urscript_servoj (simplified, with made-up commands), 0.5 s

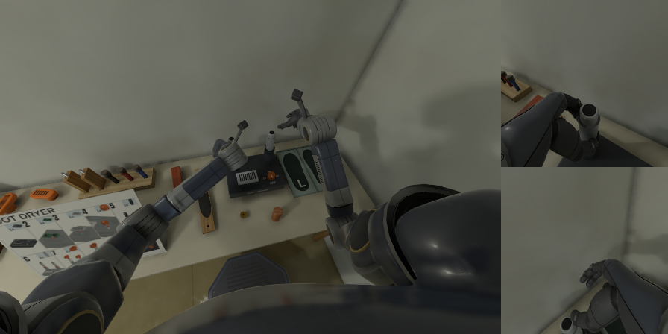R joints 48 27 -46 110 6 -74 77, 572 -267 299, 58 41 -71, 57 -82 0, 50, tips 15 14 124, 24 79 125, 6 79 125, -10 40 66, -21 39 60. L joints 1 43 -63 79 -6 -83 120, 574 -44 188, 39 -41 -83, -68 -73 4, 33, tips 17 -21 124, 25 -70 126, 6 -69 125, -10 -43 56, -22 -42 51. Torso joints 635. Base. Camera 103 -17 744, 54 -13 -83, -23 -97 0
right: servoj([0.8320, 0.4701, -0.7986, 1.9212, 0.0983, -1.2987, 1.3388])
right: rq_move(122)
right: set_thumb([0.015, 0.014, 0.124])
right: set_index([0.024, 0.079, 0.125])
right: set_middle([0.006, 0.079, 0.125])
right: set_ring([-0.010, 0.040, 0.066])
right: set_little([-0.021, 0.039, 0.060])
left: servoj([0.0121, 0.7532, -1.1016, 1.3837, -0.1040, -1.4518, 2.0984])
left: rq_move(168)
left: set_thumb([0.017, -0.021, 0.124])
left: set_index([0.025, -0.070, 0.126])
left: set_middle([0.006, -0.069, 0.125])
left: set_ring([-0.010, -0.043, 0.056])
left: set_little([-0.022, -0.042, 0.051])
set_torso([0.635])
set_base([0.000, 0.000, 0.0000])

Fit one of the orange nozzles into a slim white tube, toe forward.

right: servoj([0.8315, 0.4710, -0.7983, 1.9228, 0.0985, -1.3009, 1.3393])
right: set_thumb([0.016, 0.014, 0.124])
left: servoj([0.0580, 0.7811, -1.0935, 1.5029, -0.0719, -1.5460, 2.0457])
left: rq_move(119)
left: set_thumb([0.015, -0.014, 0.124])
left: set_index([0.024, -0.080, 0.126])
left: set_middle([0.006, -0.079, 0.125])
left: set_ring([-0.010, -0.040, 0.064])
left: set_little([-0.021, -0.039, 0.058])
